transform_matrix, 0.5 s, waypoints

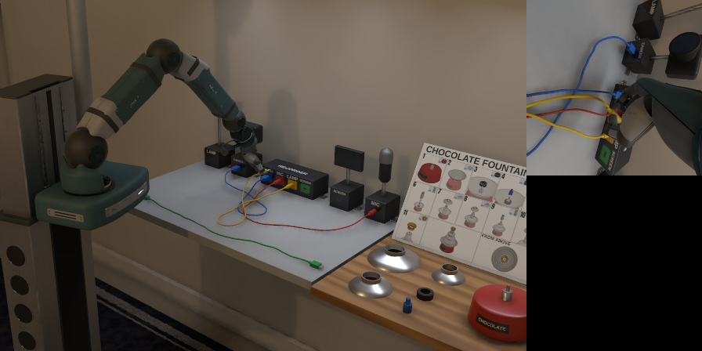R 340 578 74, 62 2 -78, -45 83 -33, 1, tips 18 35 106, 19 57 108, 6 45 63. Base. Camera 1153 -1477 946, -34 86 -37, 93 37 1
matrix: -0.640 -0.451 0.622 0.340 -0.561 0.828 0.023 0.578 -0.525 -0.334 -0.783 0.074; gripper: 0.001; thumb: 0.018 0.035 0.106; index: 0.019 0.057 0.108; middle: 0.006 0.045 0.063
base: 0.000 0.000 0.000

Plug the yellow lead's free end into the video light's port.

matrix: -0.260 -0.741 0.619 0.159 -0.842 0.488 0.231 0.659 -0.474 -0.461 -0.750 0.062; gripper: 0.000; thumb: 0.018 0.041 0.103; index: 0.020 0.050 0.104
